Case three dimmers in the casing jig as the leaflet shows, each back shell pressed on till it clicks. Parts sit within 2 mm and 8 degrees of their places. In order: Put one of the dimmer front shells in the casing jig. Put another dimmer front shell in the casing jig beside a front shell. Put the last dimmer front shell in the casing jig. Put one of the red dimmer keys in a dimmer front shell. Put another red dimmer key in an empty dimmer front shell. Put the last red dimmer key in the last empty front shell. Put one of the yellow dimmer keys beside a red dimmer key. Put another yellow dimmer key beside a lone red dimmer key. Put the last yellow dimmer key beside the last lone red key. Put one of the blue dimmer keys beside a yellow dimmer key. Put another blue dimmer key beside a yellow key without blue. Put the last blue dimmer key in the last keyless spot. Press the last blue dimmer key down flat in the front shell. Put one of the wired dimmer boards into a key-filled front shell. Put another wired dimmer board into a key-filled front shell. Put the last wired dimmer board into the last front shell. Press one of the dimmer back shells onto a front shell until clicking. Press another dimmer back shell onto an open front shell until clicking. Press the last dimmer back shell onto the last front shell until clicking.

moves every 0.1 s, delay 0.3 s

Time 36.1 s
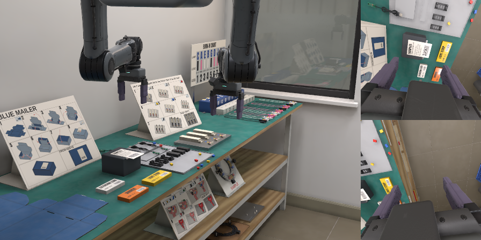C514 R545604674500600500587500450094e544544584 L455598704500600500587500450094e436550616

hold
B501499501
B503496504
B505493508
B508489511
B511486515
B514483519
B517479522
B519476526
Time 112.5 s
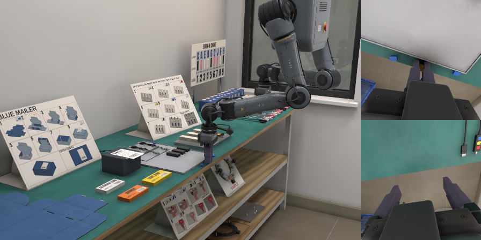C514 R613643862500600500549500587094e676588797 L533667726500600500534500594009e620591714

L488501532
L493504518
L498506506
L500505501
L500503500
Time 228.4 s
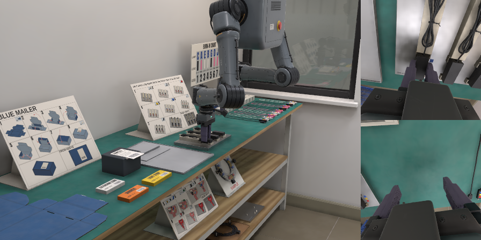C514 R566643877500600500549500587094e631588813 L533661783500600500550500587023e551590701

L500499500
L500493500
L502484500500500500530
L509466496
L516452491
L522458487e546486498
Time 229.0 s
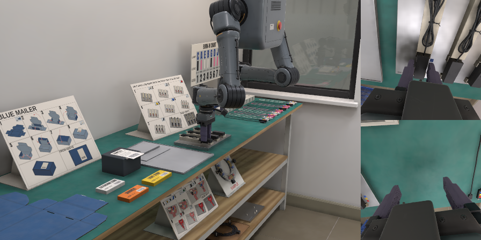C514 R566643877500600500549500587094e631588813 L533659783500600500550500587030e552590701

L522471486e525487490
L513485491e509492490
Le502498497
hold
L500500501
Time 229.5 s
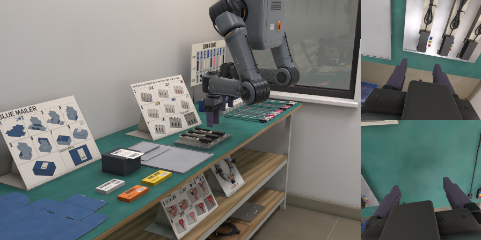C514 R567643877500600500549500587094e631588813 L541641779500600500550500587057e575584700

hold
hold
hold
hold
hold
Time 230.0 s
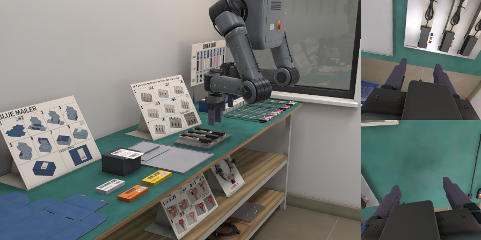C514 R566643877500600500549500587094e631588813 L543638777500600500550500587060e575584699

hold
hold
hold
hold
hold
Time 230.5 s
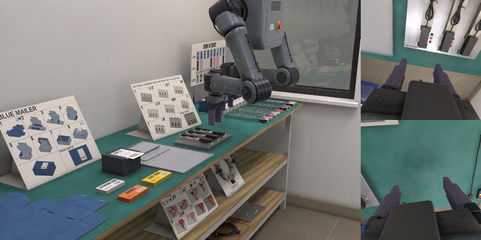C514 R566643877500600500549500587094e631588813 L543638777500600500550500587060e576584699

hold
hold
hold
hold
hold
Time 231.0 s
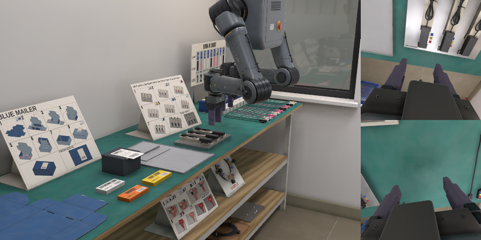C514 R566643877500600500549500587094e631588813 L543638777500600500550500587060e575584699

done
